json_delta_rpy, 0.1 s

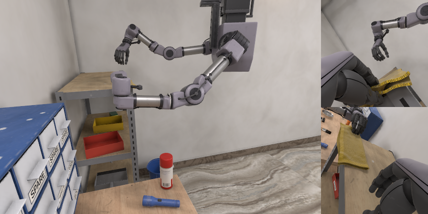R 697 -98 1402, 8 3 -100, 26 96 5, 32, tips 15 23 125, 23 70 125, 5 71 125, -13 70 122, -33 71 109. L 607 269 1308, 26 -72 -64, -21 60 -77, 3, tips 14 -39 126, 21 -58 127, 5 -56 127, -11 -48 123, -28 -48 110. Base. Camera 325 1169 1492, 9 -95 -31, -100 -9 -2

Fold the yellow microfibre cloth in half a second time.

{"left": {"position": {"x": 0.1, "y": 1.1, "z": 4.2}, "grip": 0.00, "index": {"index_x": 0.0, "index_y": 1.0, "index_z": 0.3}}}
